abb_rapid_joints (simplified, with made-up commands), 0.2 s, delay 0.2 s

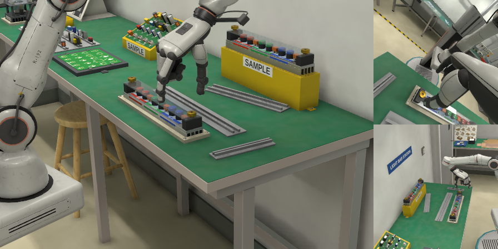R joints 23 22 79 -78 162 94, 454 -202 138, -3 6 -100, -98 20 4, 68, tips 22 5 177, 21 128 178, 9 62 105, -14 57 94, -31 56 84. Torso joints 334. Base. Camera -588 -1281 688, 64 66 -39, 71 -71 -3
MoveAbsJ [22.5,22.2,79.2,-78.1,162.3,94.4], v10, fine, tool0;
g_MoveTo 68.4;
Set_thumb [22.0,5.3,177.1];
Set_index [21.3,128.1,178.2];
Set_middle [8.8,61.8,105.2];
Set_ring [-14.0,56.9,93.8];
Set_little [-30.6,55.6,84.3];
Set_torso [334.2];
Set_base [0.0,0.0,0.0];

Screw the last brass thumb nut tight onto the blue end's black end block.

MoveAbsJ [19.4,12.6,88.6,-82.7,158.4,85.7], v200, fine, tool0;
g_MoveTo 69.8;
Set_thumb [21.0,4.0,177.1];
Set_index [21.4,128.9,178.2];
Set_middle [8.8,61.8,105.4];
Set_ring [-13.7,57.6,93.4];
Set_little [-29.9,55.7,83.9];
